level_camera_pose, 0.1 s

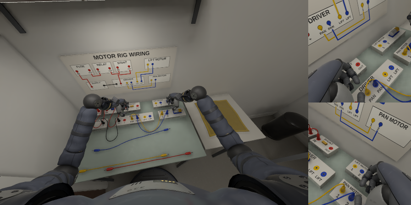R 103 541 398, -26 95 -16, -41 4 91, 9, tips 18 30 107, 18 64 107, 6 43 74, -10 40 66, -21 39 59. L -170 541 353, 35 92 -18, -20 -11 -97, 9, tips 18 -30 106, 18 -64 108, 7 -44 74, -10 -40 66, -21 -40 59. Base. Camera 677, 0 78 63, 100 0 0
R526635349474595484459504591009t500500500i500500500m500500500r500500500l500500500 L457635338535592482480489403009t500500500i500500500m500500500r500500500l500500500 B500500500

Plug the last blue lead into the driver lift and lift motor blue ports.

R523635345486598489458504591009t500500499r500500499 L454635334522596483487485402009t500501500l499500500
